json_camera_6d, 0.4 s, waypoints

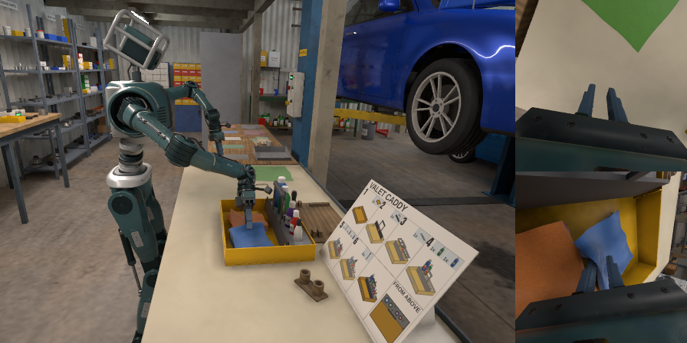R -31 202 1134, 8 93 -36, 15 -37 -92, 20. L -205 -103 1717, 15 93 34, 45 24 -86, 22. Base. Camera 588, 4 -95 -31
{"right": {"position": [-0.031, 0.202, 1.134], "rotation": [0.985, -0.015, 0.172, 0.154, -0.369, -0.916], "gripper": 0.020}, "left": {"position": [-0.205, -0.103, 1.717], "rotation": [0.881, -0.283, 0.379, 0.448, 0.237, -0.862], "gripper": 0.022}, "base": [0.000, 0.000, 0.000]}

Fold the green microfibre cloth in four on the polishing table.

{"right": {"position": [-0.031, 0.201, 1.131], "rotation": [0.985, -0.015, 0.172, 0.155, -0.369, -0.916], "gripper": 0.020}, "left": {"position": [-0.205, -0.103, 1.717], "rotation": [0.881, -0.283, 0.379, 0.448, 0.237, -0.862], "gripper": 0.022}, "base": [0.000, 0.000, 0.000]}
